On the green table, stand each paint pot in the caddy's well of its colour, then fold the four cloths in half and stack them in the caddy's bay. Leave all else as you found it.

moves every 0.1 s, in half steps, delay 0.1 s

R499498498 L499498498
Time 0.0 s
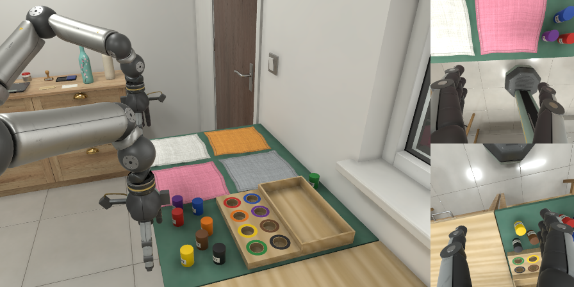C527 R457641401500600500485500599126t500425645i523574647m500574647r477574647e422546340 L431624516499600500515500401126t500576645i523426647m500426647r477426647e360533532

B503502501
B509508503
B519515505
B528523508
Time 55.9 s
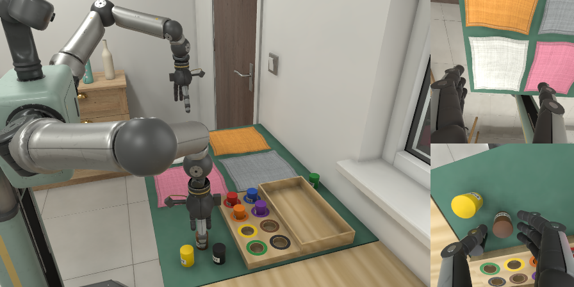C527 R486668435500600500490500600053t500464645i523535646m500535647r477534647e469563371 L463624585499600500527500404126t500576645i523426647m500426647r477426647e391534593

hold
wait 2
Rt500504500i500497500m500496500r500497500
Rt500505500i500495500m500495500r500495500
Rt500505500m500495500
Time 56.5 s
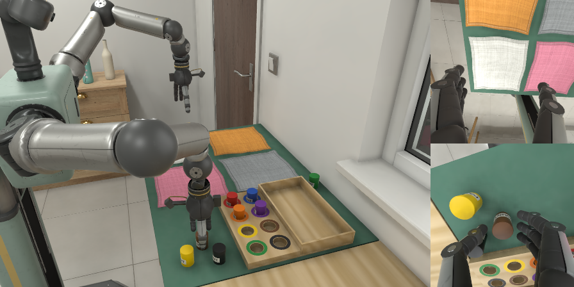C527 R486669435500600500490500600051t500465645i523534646m500533647r477533647e469563371 L463624585499600500527500404126t500576645i523426647m500426647r477426647e391534593

R498498499t500505500i500495500m500495500r500495500
Rt500505500i500495500m500495500r500495500
Rt500505500i500495500m500495500r500495500
Rt500505500i500495500m500495500r500495500
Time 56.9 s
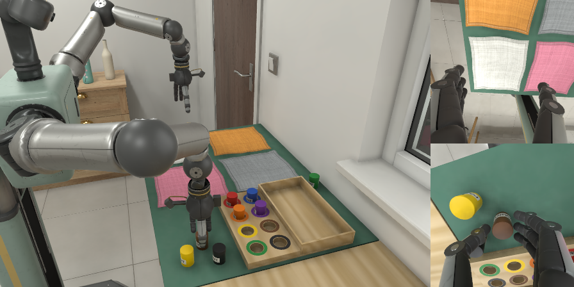C527 R486669435500600500490500600040t500470645i523528646m500527647r477528647e469563371 L463624585499600500527500404126t500576645i523426647m500426647r477426647e391534593

Rt500506500i500495500m500495500r500495500
Rt500506500i500495500m500494500r500495500
Rt500501500i500495500m500499500r500495500
Rt500500499i500495500r500495500
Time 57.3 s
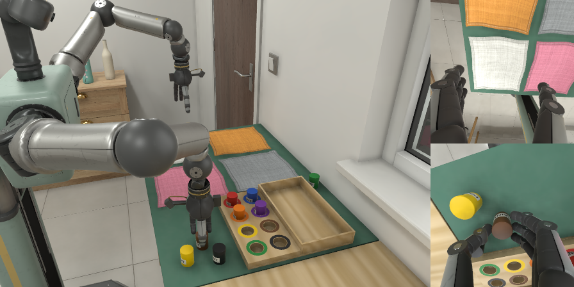C527 R486669435500600500490500600033t500474646i523522646m500525647r477522647e469563371 L463624585499600500527500404126t500576645i523426647m500426647r477426647e391534593

Ri500495500r500495500
Ri500495500m500499499r500495500
Ri500495500r500495500
Ri500495500r500495500
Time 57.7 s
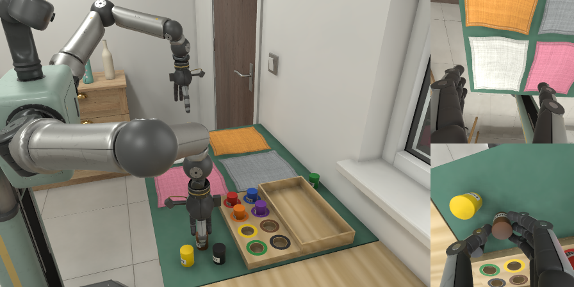C527 R486669435500600500490500600034t500473645i523517646m500525647r477516647e469563371 L463624585499600500527500404126t500576645i523426647m500426647r477426647e391534593

Ri500495500r500495500
Rt500500501i500495500r500495500
Ri500495500r500495500
Ri500495500r500499500
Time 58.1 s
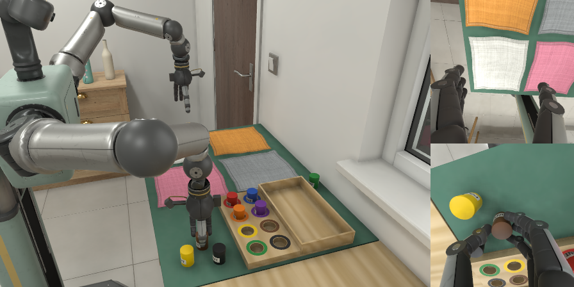C527 R486669435500600500490500600035t500472645i523511647m500525647r477511647e469563371 L463624585499600500527500404126t500576645i523426647m500426647r477426647e391534593

Rt500501500i500495500
Rt500501499i500495500
Rt500506498i500499499m500498500r500496499
Rt500509497i500499498m500496499r500494498
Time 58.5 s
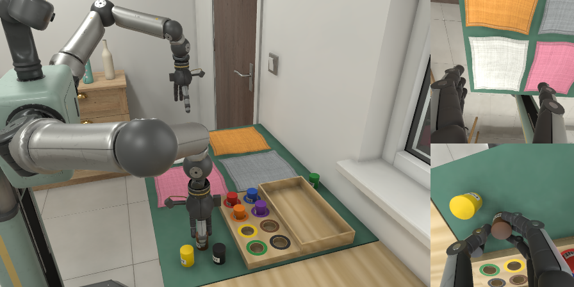C527 R486669435500600500490500600035t500472645i523507647m500525647r477511647e469563371 L463624585499600500527500404126t500576645i523426647m500426647r477426647e391534593

Ri500499498
Rt500508498i500497498
hold
Ri500497499
Rm500496499
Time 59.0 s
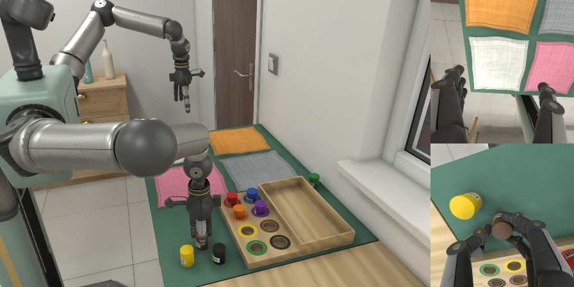C527 R486669435500600500490500600032t500474645i523508646m500524647r477510647e469563371 L463624585499600500527500404126t500576645i523426647m500426647r477426647e391534593

hold
R498492499
R498480499
R498464499
R498448499
R504444501t500508498m500495499
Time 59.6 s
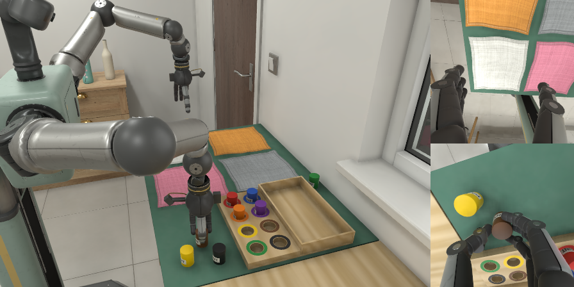C527 R486665435500600501490500600032t500474645i523508646m500524647r477510647e468561370 L463624585499600500527500404126t500576645i523426647m500426647r477426647e391534593

R517446505t500509498i500497499r500495498
R537458510t500510498i500496499r500494498e504474524
R558474516499496502500m500494499
R573486520500494500500
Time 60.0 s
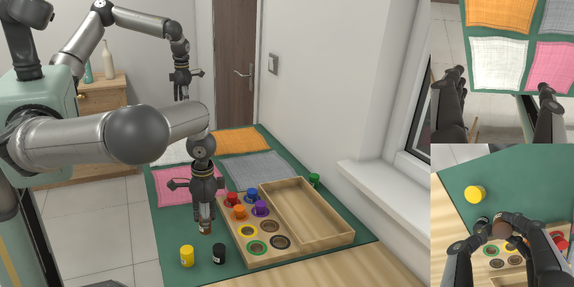C527 R490654436500600500490500600032t500475645i523508646m500524647r477510647e467556371 L463624585499600500527500404126t500576645i523426647m500426647r477426647e391534593

R581496522498492499500
R583498524498490499500
R583498524500488500500e524498564
R581498522501488498500e522500566
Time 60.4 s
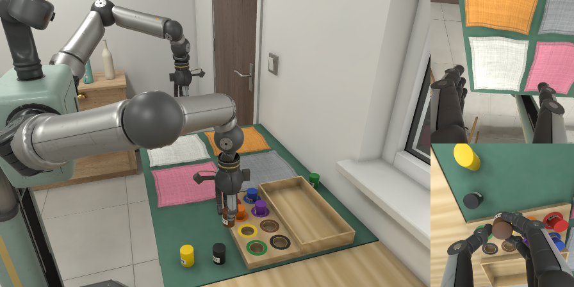C527 R510653441499600499483500599032t500475645i523507646m500524647r477509647e473555385 L463624585499600500527500404126t500576645i523426647m500426647r477426647e391533593

R581498522501490498500e523506570
R579502523501490498500e522512572
R573506520501492498500e520516574
R560512516
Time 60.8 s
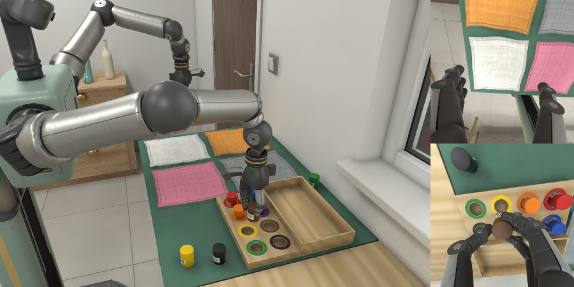C527 R526653446499600500476500597032t500475645i523507646m500524647r477509647e477556396 L463624585499600500527500404126t500576645i523426647m500426647r477426647e391533593

R541520511501498498500
R522526504
R508528500
R501526498
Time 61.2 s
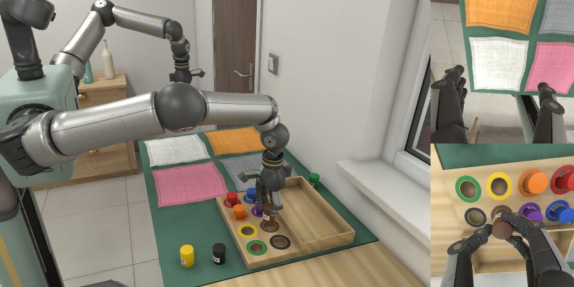C527 R537658449500600499473500596032t500475645i523507646m500524647r477509647e480561407 L463624585499600500527500404126t500576645i523426647m500426647r477426647e390533593

R496520499
R496510499
R499502498
R499500498
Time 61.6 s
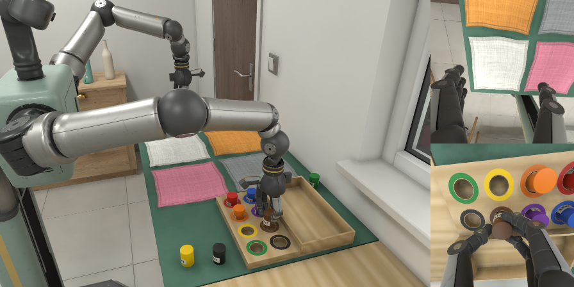C527 R537662449500600500473500596032t500475645i523507646m500524647r477509647e480563407 L463624585499600500527500404126t500576645i523426647m500426647r477426647e390533593

hold
hold
hold
R498500499t500509497i500498499m500493498
R498502499
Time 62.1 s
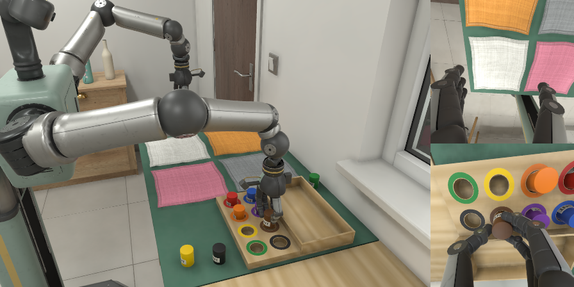C527 R537662449500600500474500596032t500475645i523507646m500524647r477509647e480563407 L463624585499600500527500404126t500576645i523426647m500426647r477426647e391533593

R498504499e504516507
R499504498e504520501
R497510497
R497512497
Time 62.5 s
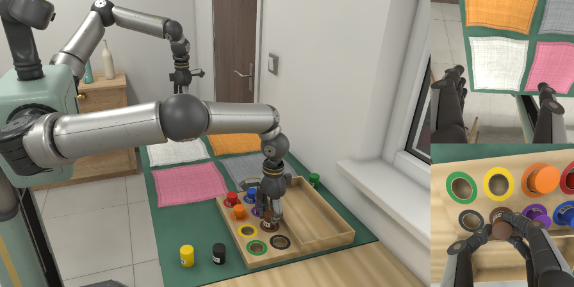C527 R537664449500600500474500596032t500475645i523508646m500524647r477509647e480566406 L463624585499600500527500404126t500576645i523426647m500426647r477426647e391533593

R498512499
R498510499
R496506499
hold
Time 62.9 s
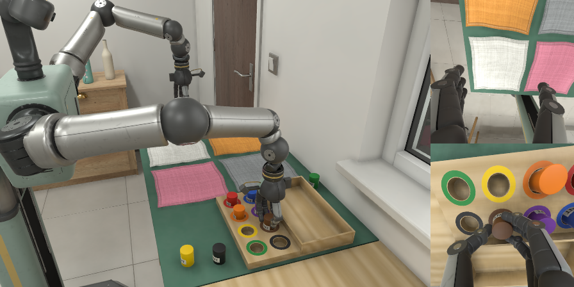C527 R537667449500600499473501596032t500475645i523508646m500524647r477509647e481568407 L463624585499600500527500404126t500576645i523426647m500426647r477426647e390533593

R499500498
hold
R498498499
hold
hold
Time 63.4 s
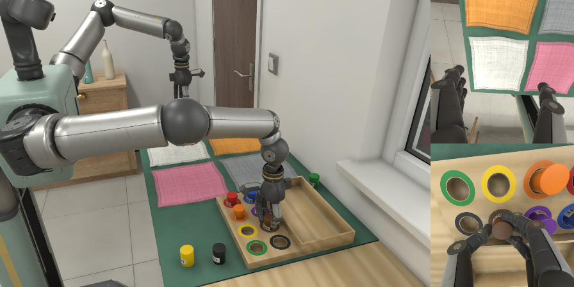C527 R537667449500600500473500596032t500475645i523508646m500524647r477509647e481568407 L463624585499600500527500404126t500576645i523426647m500426647r477426647e390533593

hold
Rt500505499i500499500m500497499r500497499
Rt500501500i500499500m500499500r500499500
Rt500499500i500501500m500501500r500501500
hold
Rt500499500i500502500m500501500r500501500
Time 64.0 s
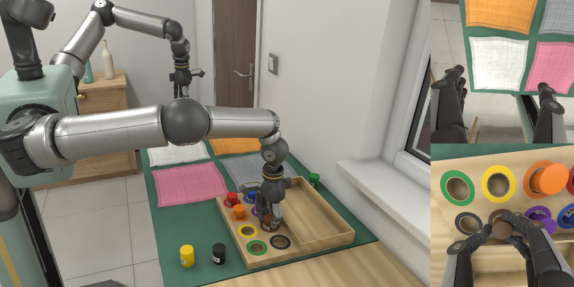C527 R537667449500600500473500596034t500473645i523508647m500525647r477510647e481568407 L463624585499600500527500404126t500576645i523426647m500426647r477426647e390533593

Rt500499500i500502500m500501500r500502500
Rt500495500i500506500m500505500r500506500
Rt500492500i500515500m500509500r500514499
Rt500490500i500521499m500513499r500517498
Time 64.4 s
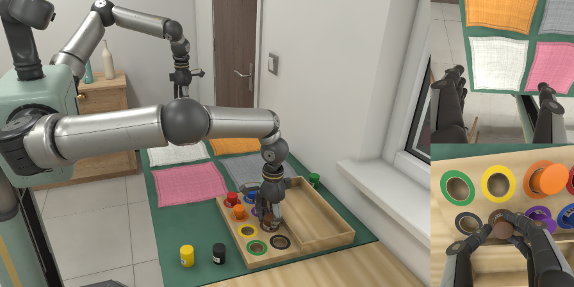C527 R537667449500600500473500596043t500470645i523514646m500530647r477516647e481568407 L463624585499600500527500404126t500576645i523426647m500426647r477426647e390533593

Rt500493500i500524499m500507500r500522498
Rt500497500i500513500m500502500r500512500
Ri500504501m500498500r500505501
Rt500501500m500497500r500499501
